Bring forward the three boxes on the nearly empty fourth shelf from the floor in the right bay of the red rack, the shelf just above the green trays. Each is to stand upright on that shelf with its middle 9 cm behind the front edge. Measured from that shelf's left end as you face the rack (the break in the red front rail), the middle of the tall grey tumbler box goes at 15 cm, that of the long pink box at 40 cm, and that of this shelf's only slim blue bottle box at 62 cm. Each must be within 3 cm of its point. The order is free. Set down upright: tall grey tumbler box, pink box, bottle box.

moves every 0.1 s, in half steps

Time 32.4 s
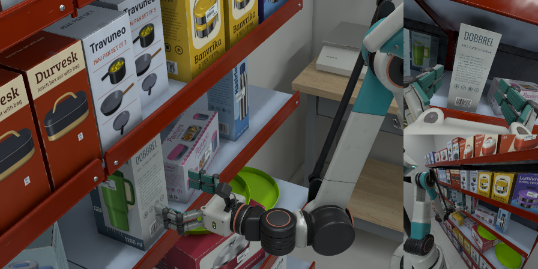C534 R473717515415499552552500585120e578625490

R538504479
R523502487
R512500495
hold
R504496501
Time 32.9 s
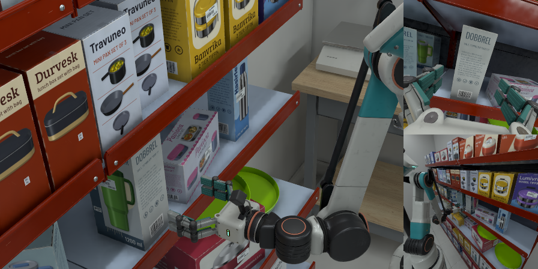C534 R479718512415500552552500585120e579624488

hold
hold
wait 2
R504498499
hold
hold
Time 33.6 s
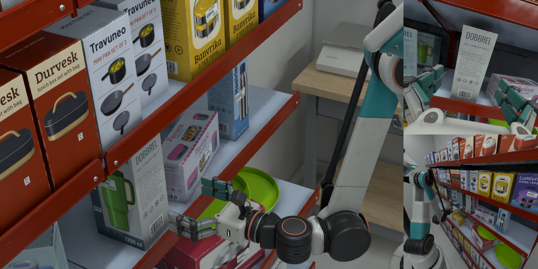C534 R479718512415500552552500585120e579624488

hold
hold
hold
hold
hold
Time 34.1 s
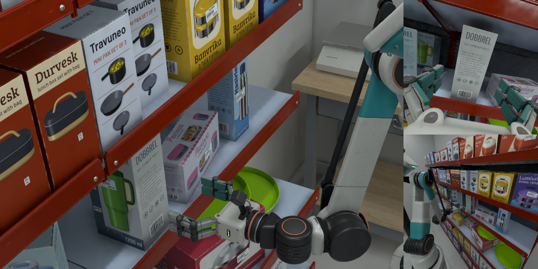C534 R479718512415500552552500585120e579624488

hold
